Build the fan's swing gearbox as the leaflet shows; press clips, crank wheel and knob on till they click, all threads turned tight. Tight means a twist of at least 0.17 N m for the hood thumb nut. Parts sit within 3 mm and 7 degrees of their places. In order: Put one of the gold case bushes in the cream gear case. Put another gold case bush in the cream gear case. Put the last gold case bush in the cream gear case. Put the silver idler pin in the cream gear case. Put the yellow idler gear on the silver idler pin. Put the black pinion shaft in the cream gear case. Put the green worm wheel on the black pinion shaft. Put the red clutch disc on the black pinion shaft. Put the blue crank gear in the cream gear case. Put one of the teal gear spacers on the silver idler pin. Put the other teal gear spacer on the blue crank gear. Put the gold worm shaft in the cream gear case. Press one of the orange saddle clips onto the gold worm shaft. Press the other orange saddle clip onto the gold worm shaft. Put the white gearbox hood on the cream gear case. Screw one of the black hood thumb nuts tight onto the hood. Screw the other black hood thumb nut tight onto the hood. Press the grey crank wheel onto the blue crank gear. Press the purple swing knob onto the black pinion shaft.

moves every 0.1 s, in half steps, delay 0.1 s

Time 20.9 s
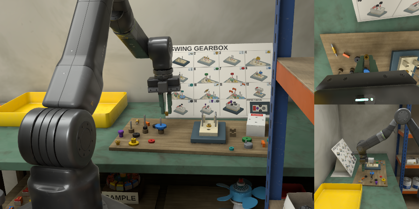C517 R505598551506600499599494486014e467483486

R588476445499502491500
R586478445499502491500
R583478448500502492500
R575482452500502492500
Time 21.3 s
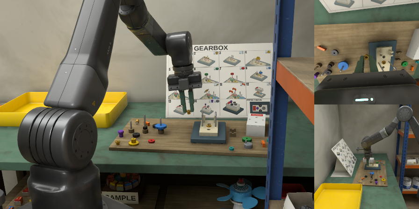C517 R524594540511599498598488485014e474480480

R557504463498502493500
R539524474499502496500
R521530487
R506524495
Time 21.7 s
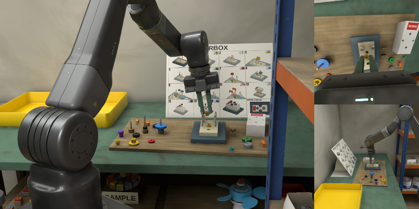C517 R535596533515599498597485483014e479482479

R499514498
hold
hold
hold
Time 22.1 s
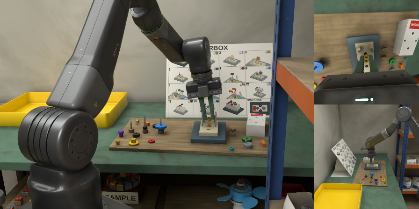C517 R536598533515599498597484483014e479482480

hold
R498500499
hold
hold
R498498499
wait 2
R500506500
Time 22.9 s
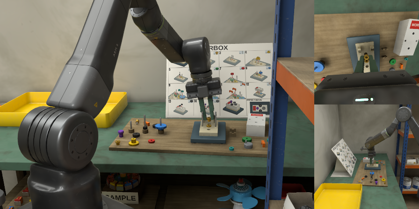C517 R535599533515599498597485483014e479483480

R502514501
R502514501
R500508500
R498504499
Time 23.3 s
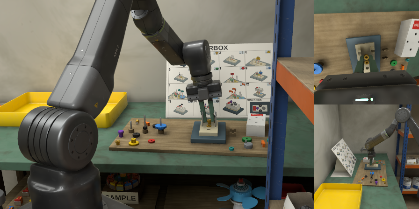C517 R536601533515599498597485483014e480484482

R496504499
R494506498499500502500
R494506498500500506500
R498506499502500515500
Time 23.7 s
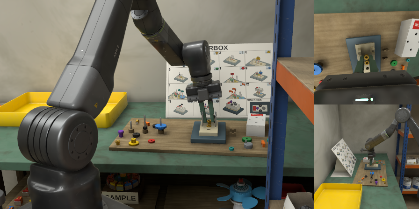C517 R535602533515599497597485483014e480484482

R500504500504500520500
R501506498503500518500
R500504500502500513500
R500502500502500507500
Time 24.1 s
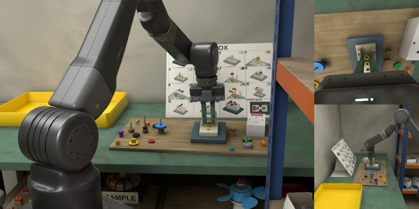C517 R536603533502600499599498483014e484486482

hold
hold
R500500500500500500510
R500500500500500500507
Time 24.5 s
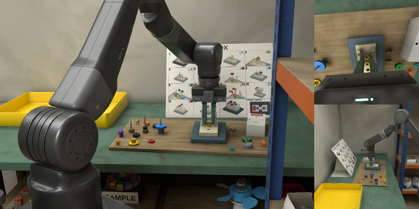C517 R536603533500600500599500483014e485487482

hold
hold
hold
hold
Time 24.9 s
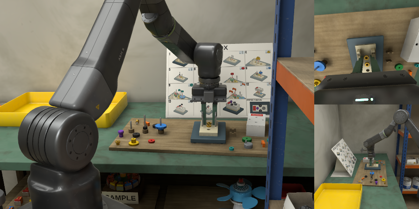C517 R536604534500600500599500483021e485487482

R499484498
R499462498
R499432498
R499408498
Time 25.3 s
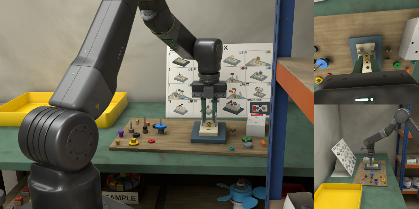C517 R536596533500600500599500483021e483483479

R487406496
R466422489
R440454484500498500500
R417492477
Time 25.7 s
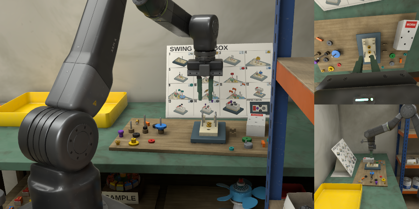C517 R529580532500600500599500484021e475475471

R403518474500498500505
R399530473
R399532473500498500500
R399532473
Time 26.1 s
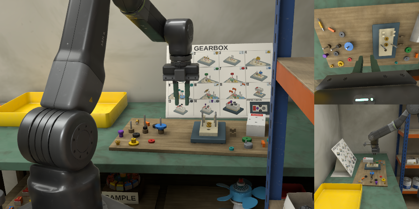C517 R508585526501600500599499485021e465470467

R398532471499498502500
R398532471499496502500
R399532473
R399532473
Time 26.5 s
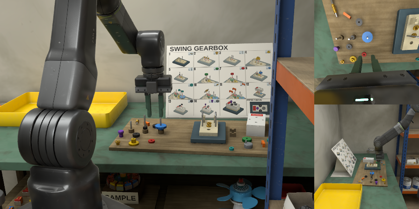C517 R486593521500600500599500487026e456467464

R402532472500498500500
R408528474
R421524478501498502500
R436520483
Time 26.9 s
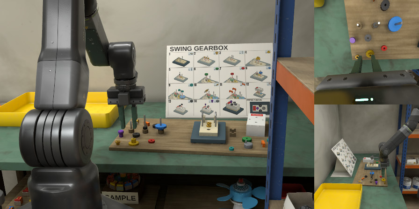C517 R466599516501600500599499488026e447466464

R458516487
R477514493
R491510495
hold
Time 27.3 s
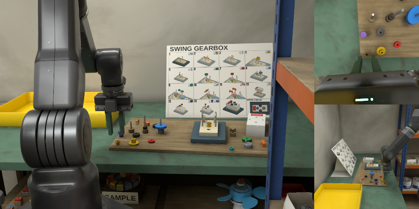C517 R460602514500600500599500488026e444467465

hold
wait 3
R502500499
hold
hold
